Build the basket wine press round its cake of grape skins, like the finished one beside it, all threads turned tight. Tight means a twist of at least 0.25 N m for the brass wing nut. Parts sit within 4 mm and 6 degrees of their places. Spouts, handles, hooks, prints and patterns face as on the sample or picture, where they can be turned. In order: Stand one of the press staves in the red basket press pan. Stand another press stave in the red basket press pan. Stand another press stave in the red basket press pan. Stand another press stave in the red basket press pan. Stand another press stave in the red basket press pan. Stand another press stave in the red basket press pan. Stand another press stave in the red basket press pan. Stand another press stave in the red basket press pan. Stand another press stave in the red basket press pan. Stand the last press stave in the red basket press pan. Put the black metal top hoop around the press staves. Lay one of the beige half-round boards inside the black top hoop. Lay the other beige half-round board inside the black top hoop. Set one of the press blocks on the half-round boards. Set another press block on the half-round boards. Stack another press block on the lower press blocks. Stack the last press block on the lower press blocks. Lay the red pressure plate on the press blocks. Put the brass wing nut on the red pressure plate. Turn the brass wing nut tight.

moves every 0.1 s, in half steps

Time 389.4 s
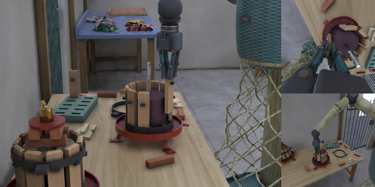C516 R526583611500600501415500553013e532447703

R500526503
hold
hold
hold
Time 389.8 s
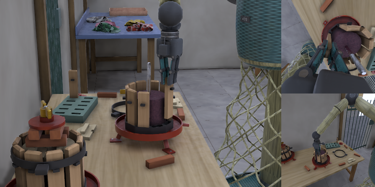C516 R526587612500600500416500554013e532448701

hold
hold
hold
R499500502
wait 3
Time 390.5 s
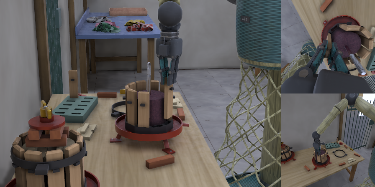C516 R526587612500600500416500554013e532448701

R497512500e491514499
R494526501
R497534500501500498500
R500534500
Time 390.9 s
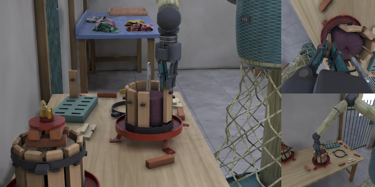C516 R525592612500600500416500554013e530452700

R500532500
R502532501
R500524500
R500516500
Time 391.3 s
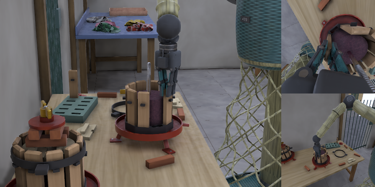C516 R525598612500600500416500554013e530456698

R502508501
hold
hold
hold
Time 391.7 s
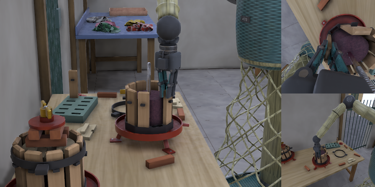C516 R525599612500600500416500554013e530456697

R500502500500500500513
hold
hold
hold
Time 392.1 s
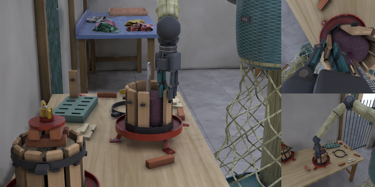C516 R525599612500600500416500554026e530456697

R502488501
R503468500
R500444500500502500500e502470521
R499428502500504500500e504460529
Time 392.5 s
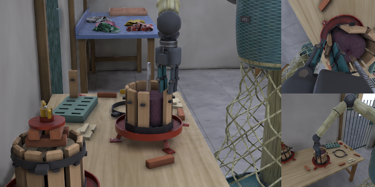C516 R525593612500600500416500554026e531452700

R495418507500506500500e507454535
R490412510500508500500e510452539
R485418518501510498500e506454543
R477426530501512498500e501458547
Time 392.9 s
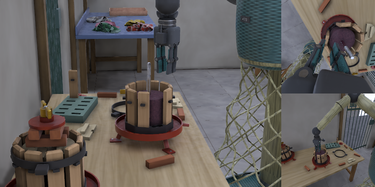C516 R523575614500600500419500559026e532442708

R465440539500512500503e496464551
R459456547500512500500e492472553
R453472557500514500500e486480554
R441486566502516501500
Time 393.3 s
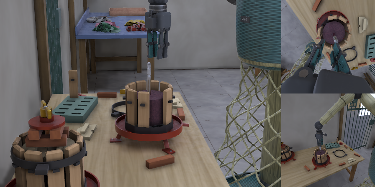C516 R515565624500600500425500566029e531435720

R434500576501518498500
R430514583501520498500
R424522588500522500503e473500556
R421524591502526501500e471504558
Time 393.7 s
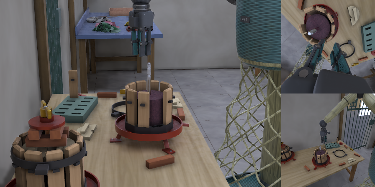C516 R499567642500600500436500577031e526433732

R420526593502528501500
R420526593500526500500
R420526593500526500500e476510554
R422526594502528501500e476512552
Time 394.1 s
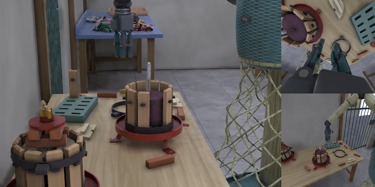C516 R482572662501600500453501588032e520435745

R420526593502528501504e477514550
R420526593502528501500e477516550
R422526594502528501500e477520550
R419526595502526501500
